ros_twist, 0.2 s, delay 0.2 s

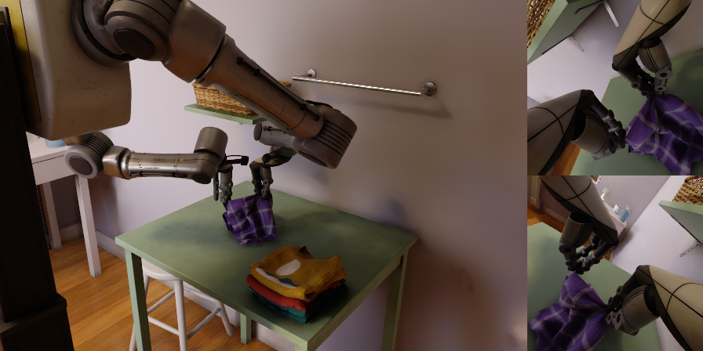R 600 -37 120, 2 3 -100, 20 98 3, 0, tips 16 38 135, 26 53 135, 4 54 137, -11 52 131. L 506 24 120, 3 3 -100, -80 -59 -4, 0, tips 17 -39 134, 26 -52 135, 8 -51 135, -11 -51 131. Base. Camera -352 -831 662, 72 59 -36, 64 -77 0

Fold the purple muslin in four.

right_twist: {linear: {x: -0.016, y: -0.039, z: 0.102}, angular: {x: 0.01, y: 0.00, z: -0.26}}
right_gripper: {position: 0.000}
right_thumb: {thumb_x: 0.000, thumb_y: 0.000, thumb_z: 0.000}
right_index: {index_x: 0.000, index_y: 0.000, index_z: 0.000}
right_middle: {middle_x: 0.000, middle_y: 0.000, middle_z: 0.000}
right_ring: {ring_x: 0.000, ring_y: 0.000, ring_z: 0.000}
left_twist: {linear: {x: 0.002, y: -0.019, z: 0.106}, angular: {x: 0.00, y: 0.01, z: -0.26}}
left_gripper: {position: 0.000}
left_thumb: {thumb_x: 0.000, thumb_y: 0.000, thumb_z: 0.000}
left_index: {index_x: 0.000, index_y: 0.000, index_z: 0.000}
left_middle: {middle_x: 0.000, middle_y: 0.000, middle_z: 0.000}
left_ring: {ring_x: 0.000, ring_y: 0.000, ring_z: 0.000}
cmd_vel: {linear: {x: 0.000, y: 0.000}, angular: {z: 0.00}}
